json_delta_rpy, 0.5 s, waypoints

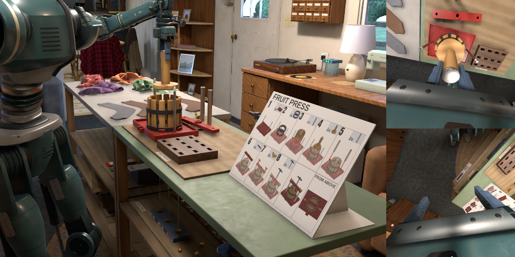R 381 -249 520, 0 0 -100, 0 100 0, 110. L 278 514 323, 1 0 -100, 64 -77 0, 36. Base. Camera 797 -1127 519, -23 93 -28, 97 24 1

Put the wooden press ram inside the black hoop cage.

{"right": {"position": {"x": 0.6, "y": -0.1, "z": -0.2}}, "left": {"position": {"x": -5.0, "y": -2.9, "z": -116.1}, "rotation": {"roll": -0.1, "pitch": 0.4, "yaw": -0.1}, "grip": 0.00}}
